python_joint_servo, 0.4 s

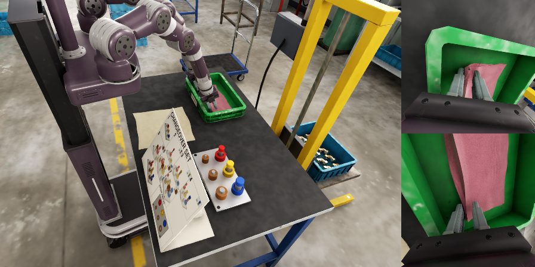R joints -22 79 39 35 -44 14 161, 535 -37 829, 32 -5 -95, 94 -11 32, 23. L joints -1 81 27 51 37 3 -132, 558 171 830, 31 -4 -95, 94 -11 31, 23. Torso joints 918. Base. Camera -39 -921 1660, 36 62 -70, 89 -45 5
right.servo_j([-0.385, 1.373, 0.686, 0.618, -0.768, 0.245, 2.805])
right.gripper.move(0.023)
left.servo_j([-0.022, 1.411, 0.474, 0.893, 0.648, 0.053, -2.313])
left.gripper.move(0.023)
torso.move(0.918)
base.move(0.000, 0.000, 0.000)

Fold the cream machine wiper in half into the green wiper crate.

right.servo_j([-0.398, 1.206, 0.902, 0.547, -0.954, 0.327, 2.905])
left.servo_j([-0.019, 1.151, 0.721, 0.908, 0.680, 0.053, -2.349])
